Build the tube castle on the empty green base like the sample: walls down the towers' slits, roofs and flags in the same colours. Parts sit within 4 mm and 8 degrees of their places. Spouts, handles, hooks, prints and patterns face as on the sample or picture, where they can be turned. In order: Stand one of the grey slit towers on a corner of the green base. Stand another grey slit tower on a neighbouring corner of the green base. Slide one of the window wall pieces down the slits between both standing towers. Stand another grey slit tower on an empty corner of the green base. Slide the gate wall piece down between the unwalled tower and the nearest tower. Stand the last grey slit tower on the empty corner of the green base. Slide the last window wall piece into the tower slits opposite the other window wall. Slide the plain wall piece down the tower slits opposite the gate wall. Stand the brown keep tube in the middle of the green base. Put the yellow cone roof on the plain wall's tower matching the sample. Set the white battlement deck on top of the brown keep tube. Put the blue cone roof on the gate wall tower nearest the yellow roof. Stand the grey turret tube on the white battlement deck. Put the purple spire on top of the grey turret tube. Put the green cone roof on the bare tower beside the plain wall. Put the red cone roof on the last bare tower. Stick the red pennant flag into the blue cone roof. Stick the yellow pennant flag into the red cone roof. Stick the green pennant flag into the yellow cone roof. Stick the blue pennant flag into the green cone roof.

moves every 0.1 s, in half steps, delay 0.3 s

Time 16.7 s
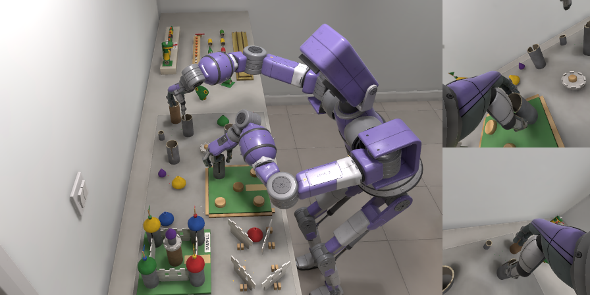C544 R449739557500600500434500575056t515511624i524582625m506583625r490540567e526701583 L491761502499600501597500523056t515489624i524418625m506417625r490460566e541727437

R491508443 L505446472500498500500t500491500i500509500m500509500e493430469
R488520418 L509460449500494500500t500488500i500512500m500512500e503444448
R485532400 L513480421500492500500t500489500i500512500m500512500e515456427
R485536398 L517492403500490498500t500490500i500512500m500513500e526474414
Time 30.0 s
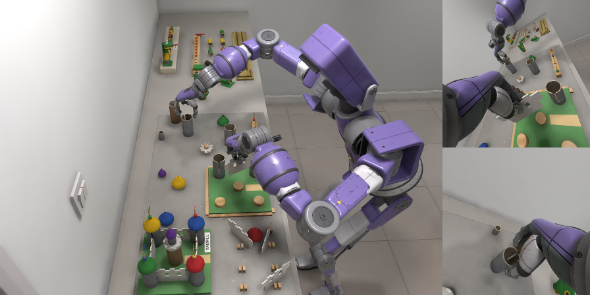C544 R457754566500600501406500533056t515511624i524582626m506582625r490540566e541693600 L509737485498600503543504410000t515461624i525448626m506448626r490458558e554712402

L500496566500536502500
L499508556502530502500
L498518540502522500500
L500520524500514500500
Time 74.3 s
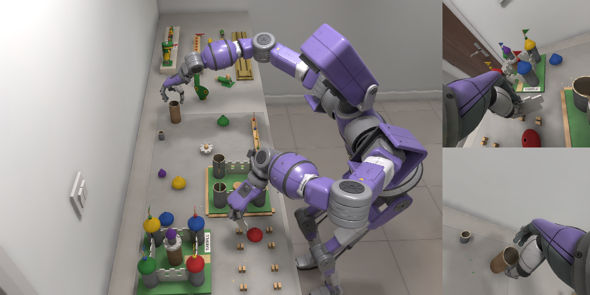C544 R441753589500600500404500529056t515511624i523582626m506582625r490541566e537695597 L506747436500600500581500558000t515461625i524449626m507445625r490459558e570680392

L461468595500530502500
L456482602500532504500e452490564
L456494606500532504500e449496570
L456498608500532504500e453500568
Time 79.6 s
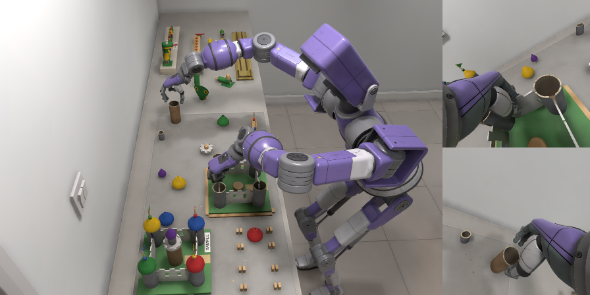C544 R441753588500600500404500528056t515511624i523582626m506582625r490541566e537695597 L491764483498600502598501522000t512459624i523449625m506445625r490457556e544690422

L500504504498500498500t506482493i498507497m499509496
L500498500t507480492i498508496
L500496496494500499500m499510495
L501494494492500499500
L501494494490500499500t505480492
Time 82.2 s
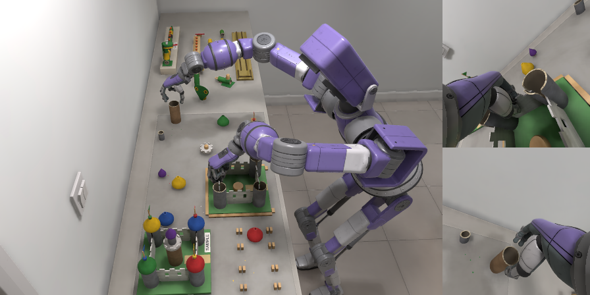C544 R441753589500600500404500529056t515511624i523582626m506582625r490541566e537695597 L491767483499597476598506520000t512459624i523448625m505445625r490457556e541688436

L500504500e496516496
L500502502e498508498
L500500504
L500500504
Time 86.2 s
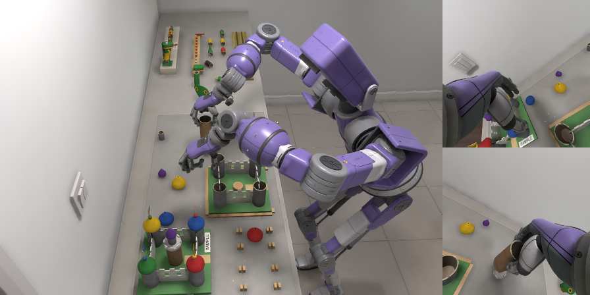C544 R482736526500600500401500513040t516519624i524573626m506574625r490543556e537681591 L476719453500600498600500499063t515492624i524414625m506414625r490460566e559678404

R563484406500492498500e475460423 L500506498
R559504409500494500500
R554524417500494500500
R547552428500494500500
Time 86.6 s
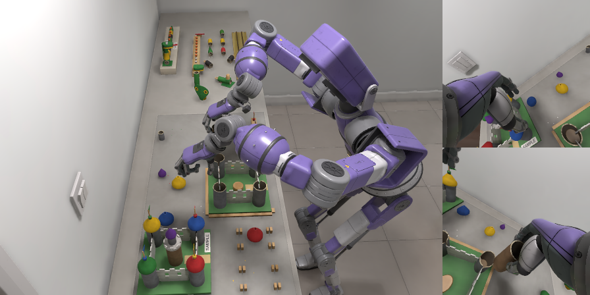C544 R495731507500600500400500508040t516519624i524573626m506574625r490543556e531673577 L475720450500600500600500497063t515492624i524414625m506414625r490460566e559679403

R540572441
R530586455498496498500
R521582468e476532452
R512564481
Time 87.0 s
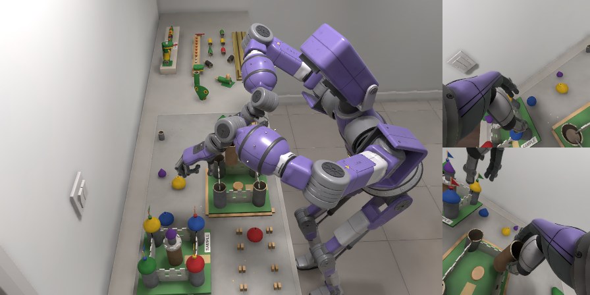C544 R505737490500600501400500504040t516519624i524573626m506574625r490543556e525673561 L475720450500600500600500498063t515492624i524414625m506414625r490460566e559679403

R507540491
R502522498
R500510500
hold
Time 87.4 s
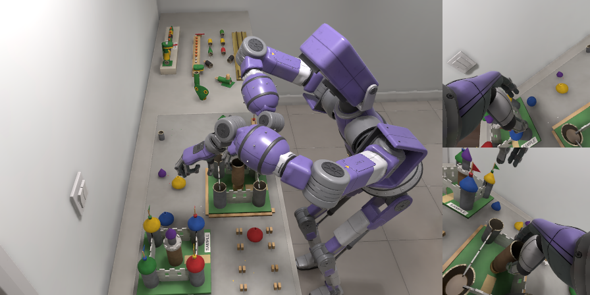C544 R509752484500600500400500503040t516519624i524573626m506574625r490543556e521678553 L475720450500600500600500498063t515492624i524414625m506414625r490460566e559679403

R500500500
hold
hold
R500500500502500502500
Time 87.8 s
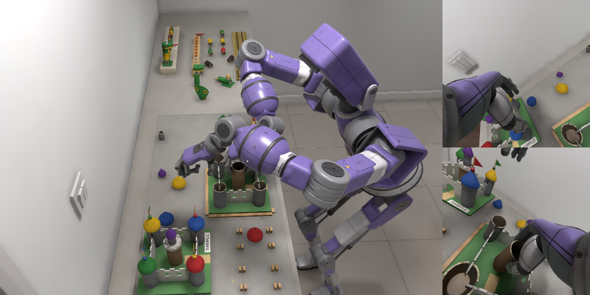C544 R509754484500600500400500503040t516519624i524573626m506574625r490543556e520679553 L475720450500600500600500498063t515492624i524414625m506414625r490460566e559679403

R500502502
R502508502
R502514502502500500500
R502520500
R500524500
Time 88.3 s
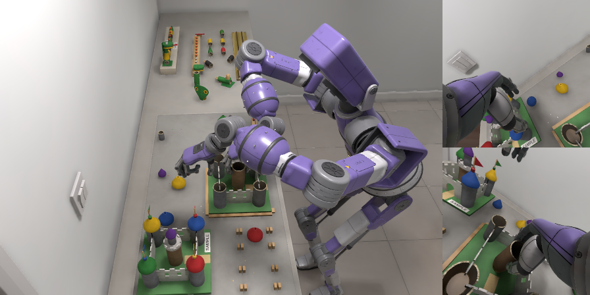C544 R509755484499600501400499503040t516519624i524573626m506574625r490543556e520680552 L475720450500600500600500498063t515492624i524414625m506414625r490460566e559679403

R500524500
R500522500
R500514500
R500510500
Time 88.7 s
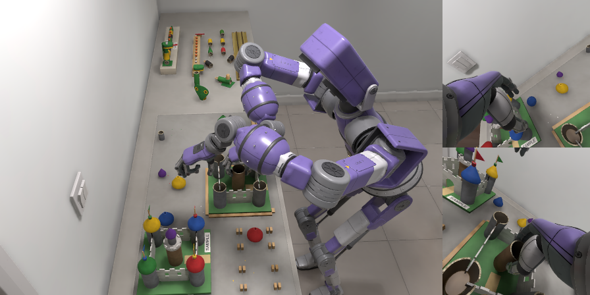C544 R509759484499600501400499503040t516519624i524573626m506574625r490543556e519682551 L475720450500600500600500498063t515492624i524414625m506414625r490460566e559679403

L498500500
hold
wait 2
R498500500500500500500
hold
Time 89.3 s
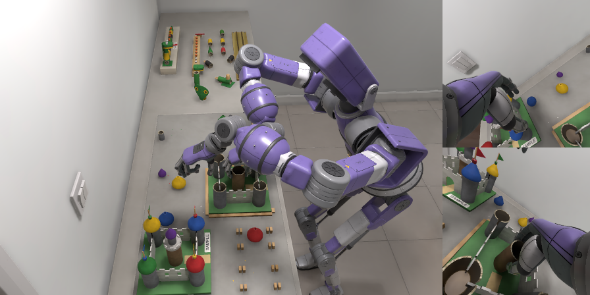C544 R509760484499600501400499503039t515519624i524573625m506574625r490543556e519683551 L475720450500600500600500497063t515492624i524414625m506414625r490460566e559679403

hold
R500502500
R500500500
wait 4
R500504500t500508499i499496499m500496499
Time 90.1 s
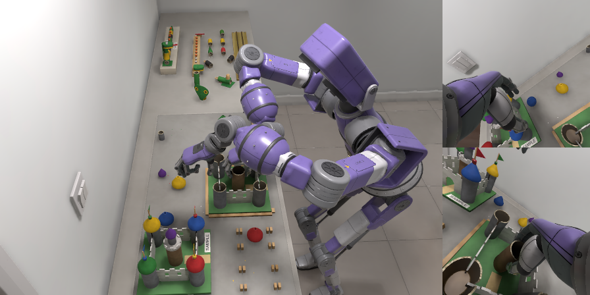C544 R509760484499600501400499503040t515518624i524573626m506574625r490543556e519683551 L475720450500600500600500498063t515492624i524414625m506414625r490460566e559679403

R502508500t500501500i500499500m500499500
R502510500t500499500i500501500m500501500
Rt500499500i500502500m500502500
Rt500498500i500502500m500502500
Rt500497500i500503500m500503500
Rt500494500i500507500m500506500r500499504
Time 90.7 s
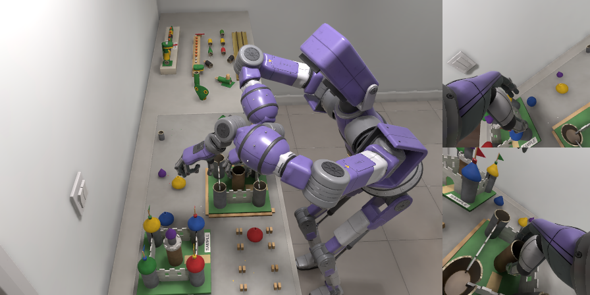C544 R509761484499600501400499503043t515517624i524575626m506576625r490543556e519683551 L475720450500600500600500498063t515492624i524414625m506414625r490460566e559679403

Rt500496500r500498506
Rr500498506
Rr500499505
hold
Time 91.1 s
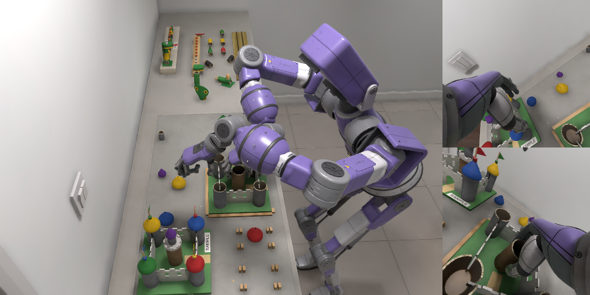C544 R509761484499600501400499503054t515512624i524581626m506581625r490541560e519683550 L475720450500600500600500498063t515492624i524414625m506414625r490460566e559679403

R500498502r500500502
hold
R500496500r500500501
R500492498
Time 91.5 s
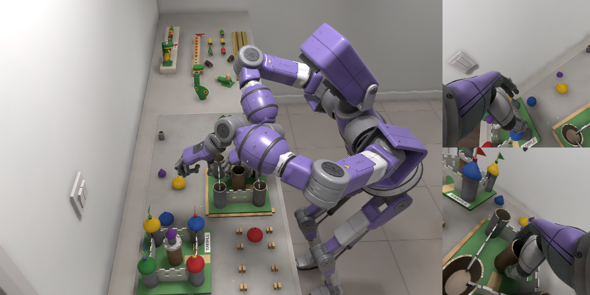C544 R509761484499600501400499503056t515511624i524582626m506582625r490540565e519683551 L475720450500600500600500498063t515492624i524414625m506414625r490460566e559679403

R500482500
R500466500 L498502504
R500446502 L495504510
R493440513t500496500i500504500m500504500 L488516523
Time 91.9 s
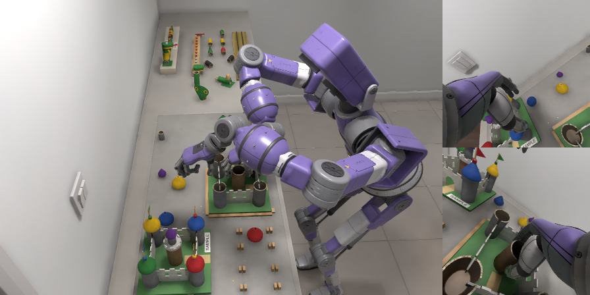C544 R509759484499600501400499503056t515511624i524582626m506582625r490540566e519682551 L475720450500600500600500498063t515492624i524414625m506414625r490460566e559679403

R483444533 L478532540
R470458557 L469550555
R456468578 L464564565
R449478594500502498500e536504606 L461572569e454528558
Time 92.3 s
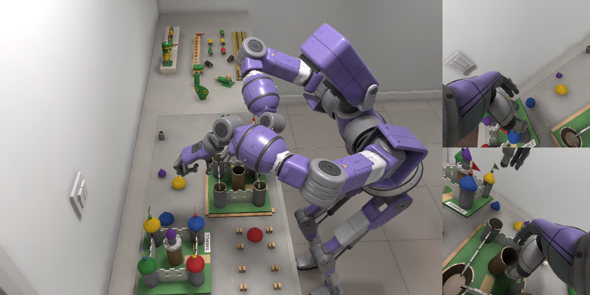C544 R508748487499600501400499503061t515508624i524585626m506585625r490540566e522677557 L473723455500600500600500497063t515492624i524414625m506414625r490460566e556681406

R446484603e544512607 L461576571e454532564
R446486601e547518601 L461572569e459536568
R446486603500502500500e549530595 L461574569e461544573
R444484603e548546589 L459574570e464546579
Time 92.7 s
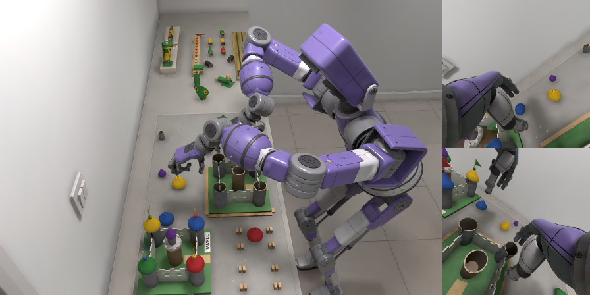C544 R498743505500600501400500503063t515507624i524586626m506586625r490540566e529677578 L465737468500600500600500497063t515492624i524414625m506414625r490460566e547687418

R444486605 L459576570
R446486601500502500500 L464570561
R446484603 L473570550
R446484601 L481558532e494554548
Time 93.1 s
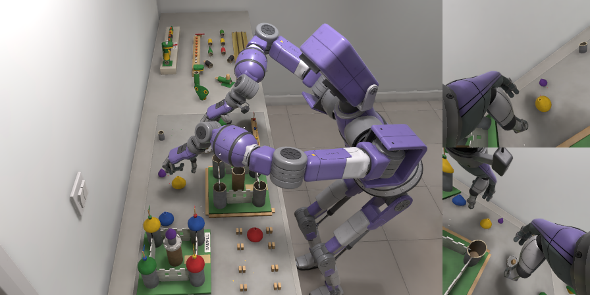C544 R487740527500600501400500504063t515507624i524586626m506586625r490540566e539685596 L457753483500600500600500497063t515492624i524414625m506414625r490460566e540696434

R444484603500502502500 L490544517e495544528
R449492594 L495526506e499530510
R458504580 L498512502e500518504
R470514559 Le500510502
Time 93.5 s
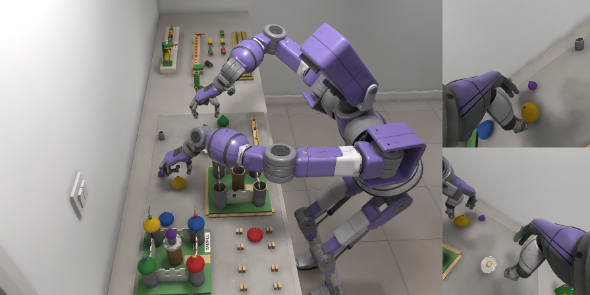C544 R476737548500600500400500505063t515507624i524586626m506586625r490540566e549691606 L453765491500600500600500497063t515492624i524414625m506414625r490460566e538707445

R483520535 L500502500
R491516515
R496510504
hold
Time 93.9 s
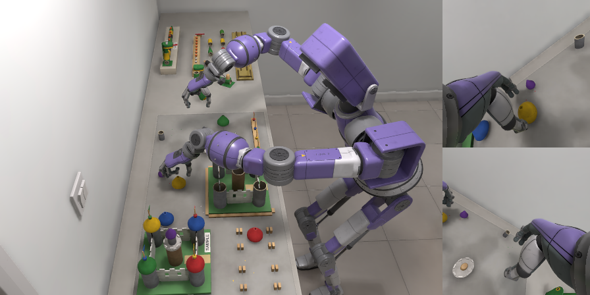C544 R469739561500600500400500506063t515507624i524586626m506586625r490540566e552694609 L452766491500600500600500498063t515492624i524414625m506414625r490460566e538709446

R500502500
hold
hold
L500508500
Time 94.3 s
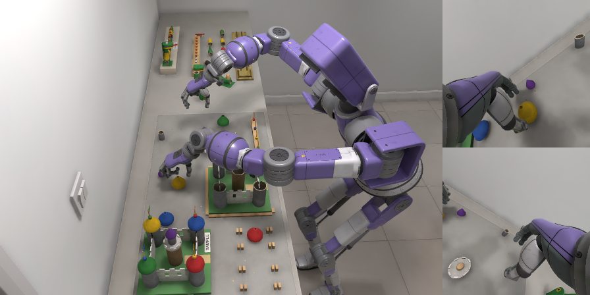C544 R469740562500600500400500506063t515507624i524586626m506586625r490540566e552694609 L452766491500600500600500498063t515492624i524414625m506414625r490460566e538709446

L500520500
L500536502e501532506
L500546500
L500548500
L500536500t500496500i500504500m500503500
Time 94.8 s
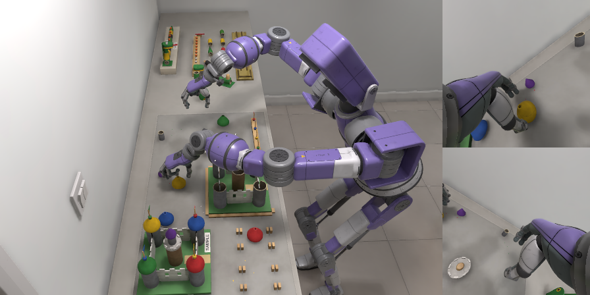C544 R469740562500600500400499506063t515507624i524586626m506586625r490540566e552695609 L452770491500600500600500497063t515492624i524414625m506414625r490460566e538712446

L502526500t500493500i500506500m500505500
L500512500i500506500m500505500
Lt500495500i500505500m500505500
L500502500t500501500i500505500m500505500
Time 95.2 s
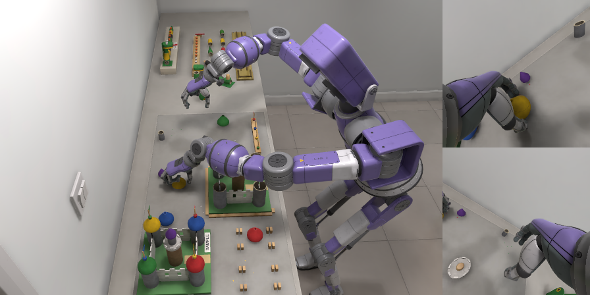C544 R469740562499600500400499506063t515507624i524586626m506586625r490540566e552695609 L452778491500600500600500497057t515489624i524418625m506417625r490460566e538718448

Li499500500m500505500
Lt500497500i499500500m500501500
Lt501490499i499502500m500501499r500500499
Lt501486499i500505500m500503499r500500497
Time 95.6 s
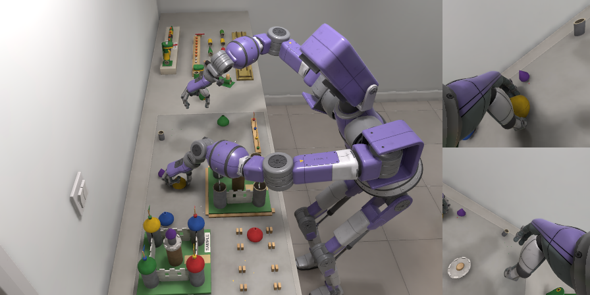C544 R469740562500600500400499506063t515507624i524586626m506586625r490540566e552695609 L452779491500600500600500497051t515488624i524422625m506422626r490460566e539718448

L500498500m500504499
L506486503i500507499m500506499r500500497
L514472503i499508499r500500497
L528450507e499482464
L543430512r500500497e500476456
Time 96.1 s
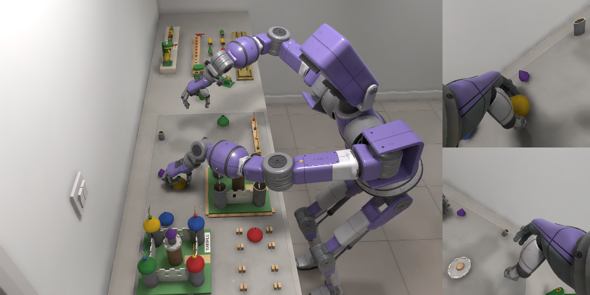C544 R469740562500600500400500506063t515507624i524586626m506586625r490540566e552695609 L453778491500600500600500498049t515485624i524421625m506421625r490460563e538717447

L557416517e503462450
L565412518i500506500r500499497
L570414521
L576422521
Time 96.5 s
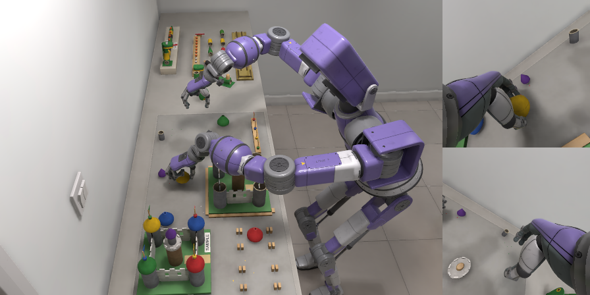C544 R469740562500600500400500506063t515507624i524586626m506586625r490540566e552695609 L459767493499600500600501498049t515485624i524422625m506422625r490459559e539712438

L586438524t500488498r500499499
L590456525e506466480
L580484524
L563506518
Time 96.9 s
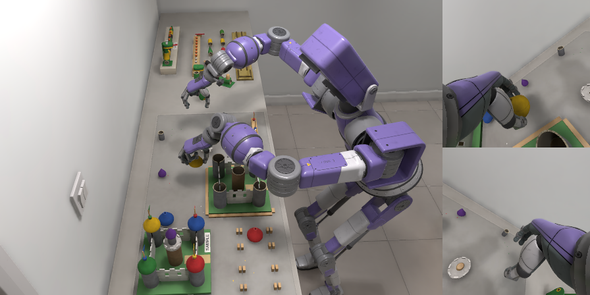C544 R469740562500600500400500506063t515507624i524586626m506586625r490540566e552695609 L474750497499600500600501498049t515485624i524422626m506422625r490458557e540704431

L541518512
L524518506
L508514503
hold
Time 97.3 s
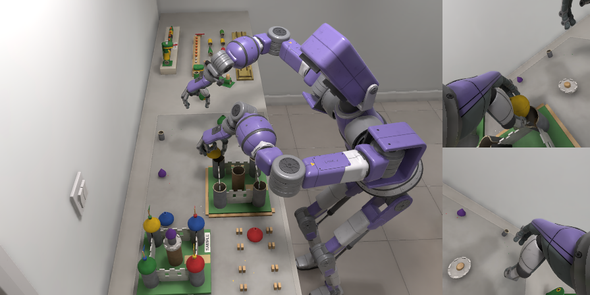C544 R469740562500600500400500506063t515507624i524586626m506586625r490540566e552695609 L489748501499600500600501498049t515485624i524422626m506422625r490458556e541702428

L500502500
hold
hold
hold
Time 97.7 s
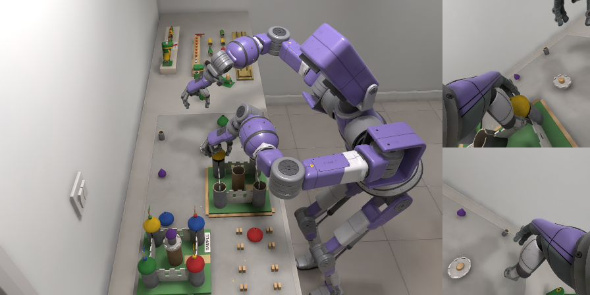C544 R469740562500600500400500506063t515507624i524586626m506586625r490540566e552695609 L491750501500600500600500498049t515485624i524422626m506422625r490458556e541703428

L500502500504500498500
L500504500506500499500t502488499i499507499r500499500
L500508500506500499500
L500514500506500499500
L500518500
L500518500
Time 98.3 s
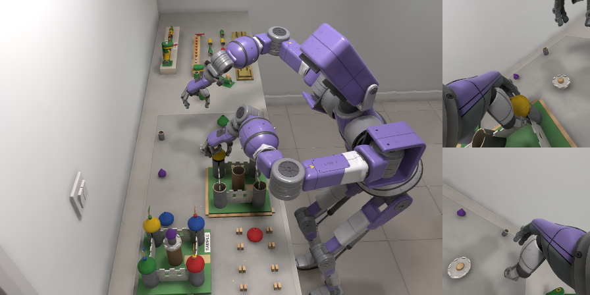C544 R469740562500600500400499506063t515507624i524586626m506586625r490540566e552694609 L491751501500600503600500498049t515485624i524422626m506422625r490457556e541704427

L500514500
hold
L500504500
hold
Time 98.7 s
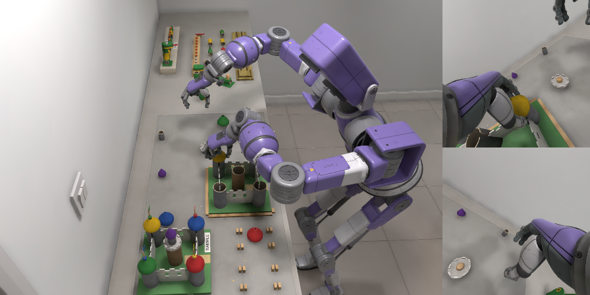C544 R469740562500600500400499506063t515507624i524586626m506586625r490540566e552695609 L491754502501600505600499497049t516486624i524422626m506422625r490457556e541707427

hold
Lt500491499i499505499m500503499
R500502498 L500504500t500497500i500502500m500501500
R503504494 Lt500501500i500499500m500499500
R505508486 L500502500t500501500i500499500m500499500
R511522471500498500500 Lt500502500i500498500m500498500
R516538457500496498500 L500498500t500502500i500498500m500498500
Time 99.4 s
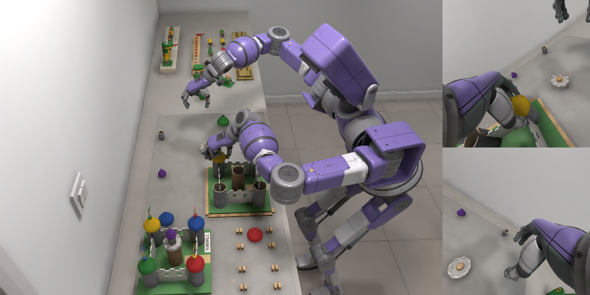C544 R469740562499600500400499506063t515507624i524586626m506586625r490540566e552695609 L491754502501600505600499498050t516486624i524421625m506422625r490457556e541707427

R521554446500496500500 L500488500t500505500i500494500m500494500r500501501
R524566438500494500500 L500476500r500502505
R524572436500494500500e472502479 L500460500m500496500r500503506e500472500
R522570440498494500500e468502475 L500444500r500502506
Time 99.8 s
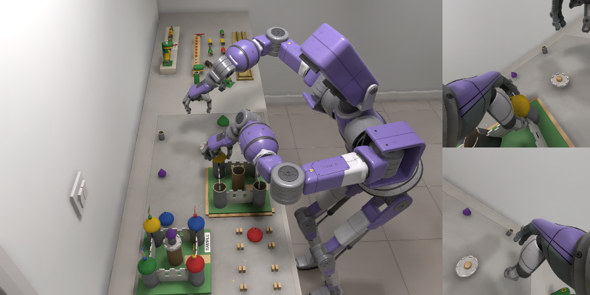C544 R471746555500600500400500504063t515507624i524586626m506586625r490540566e549695607 L491754502501600505600499498055t516489624i524419625m506419625r490457556e541707427

R519566452 L500432500r500501505
R515562465500498500500 L498428496
R510550479500498500500 L494430481
R503532488 L488440461498502500500
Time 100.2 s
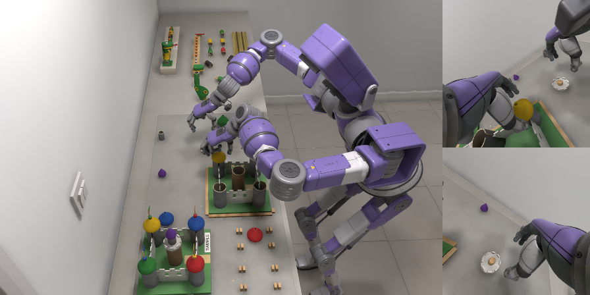C544 R476760542500600500400500500063t515507624i524586626m506586625r490540566e543696603 L491745501501600505600499498063t516492624i524414625m506414625r490460563e541700427

R500516496 L480450436
R500508498 L475458419498502500500
L471462407498502500500e527482444
L469464401496502502500r500500501
